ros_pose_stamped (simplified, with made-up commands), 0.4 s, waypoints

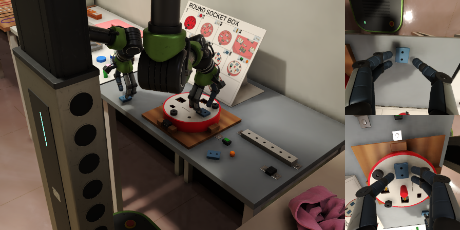R 355 -61 88, -5 2 -100, -100 0 5, 35, tips 0 -26 146, 12 26 147, -12 26 147. L 246 260 41, 0 -2 -100, 4 100 -2, 43, tips 0 31 145, 12 -29 147, -12 -29 147. Base. Camera -493 -922 836, 53 65 -55, 77 -63 1
right_pose: {position: {x: 0.3547, y: -0.0607, z: 0.0885}, orientation: {x: 0.707, y: -0.707, z: -0.025, w: 0.011}}
right_gripper: {position: 0.0349}
right_thumb: {thumb_x: 0.0000, thumb_y: -0.0264, thumb_z: 0.1458}
right_index: {index_x: 0.0115, index_y: 0.0256, index_z: 0.1467}
right_middle: {middle_x: -0.0115, middle_y: 0.0256, middle_z: 0.1467}
left_pose: {position: {x: 0.2464, y: 0.2597, z: 0.0408}, orientation: {x: -0.022, y: -1.000, z: 0.012, w: 0.000}}
left_gripper: {position: 0.0427}
left_thumb: {thumb_x: 0.0000, thumb_y: 0.0305, thumb_z: 0.1451}
left_index: {index_x: 0.0115, index_y: -0.0293, index_z: 0.1467}
left_middle: {middle_x: -0.0115, middle_y: -0.0293, middle_z: 0.1467}
base: {forward: 0.0000, left: 0.0000, turn_left: 0.000}

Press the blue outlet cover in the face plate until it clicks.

right_pose: {position: {x: 0.3357, y: -0.0609, z: 0.0876}, orientation: {x: 0.705, y: -0.705, z: -0.050, w: 0.048}}
right_gripper: {position: 0.0219}
right_thumb: {thumb_x: 0.0000, thumb_y: -0.0200, thumb_z: 0.1442}
right_index: {index_x: 0.0115, index_y: 0.0210, index_z: 0.1454}
right_middle: {middle_x: -0.0115, middle_y: 0.0211, middle_z: 0.1460}
left_pose: {position: {x: 0.2463, y: 0.2596, z: 0.0409}, orientation: {x: -0.022, y: -1.000, z: 0.012, w: 0.000}}
left_gripper: {position: 0.0424}
left_thumb: {thumb_x: 0.0000, thumb_y: 0.0306, thumb_z: 0.1451}
left_index: {index_x: 0.0115, index_y: -0.0289, index_z: 0.1466}
left_middle: {middle_x: -0.0115, middle_y: -0.0295, middle_z: 0.1466}
